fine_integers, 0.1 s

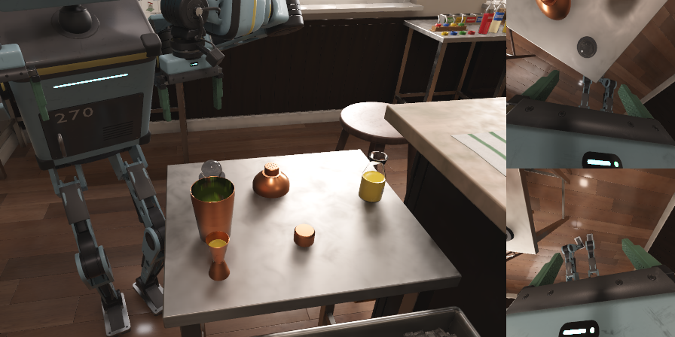R 390 -188 236, 0 0 -100, 0 -100 0, 110. L 402 158 183, 0 0 -100, 0 -100 0, 110. Base. Camera 1131 -147 535, -71 45 -55, 53 85 1
38953,-18791,23612,-31395,25,0,11000,40202,15816,18279,-31412,-15,8,11000,0,0,0

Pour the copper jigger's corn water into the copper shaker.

38965,-18735,23617,-31407,23,6,11000,40212,15864,18260,-31422,-16,6,11000,-30,2963,-971
